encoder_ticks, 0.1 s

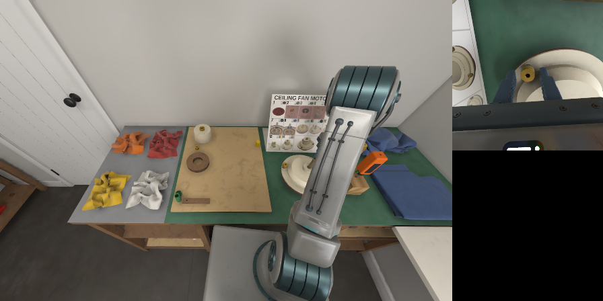R joints 11 37 -21 102 18 44 37, 519 -232 89, 0 0 -100, -98 -20 0, 35. Torso joints 530. Base. Camera 0 158 717, 64 7 -77, 10 -99 0
2177,2473,1810,3211,2257,2546,2465,35,530,0,0,2048

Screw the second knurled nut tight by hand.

2190,2470,1829,3212,2240,2543,2405,35,530,0,0,2048
